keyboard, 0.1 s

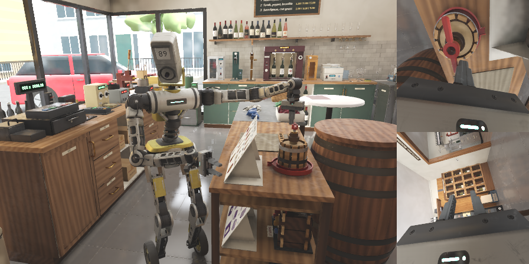R 80 502 1116, 59 0 -80, 1 100 0, 35. L 502 385 1468, 0 100 0, -81 0 59, 0. Base. Camera 645, -1 28 96, 100 2 0

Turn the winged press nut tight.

L> d16 s10
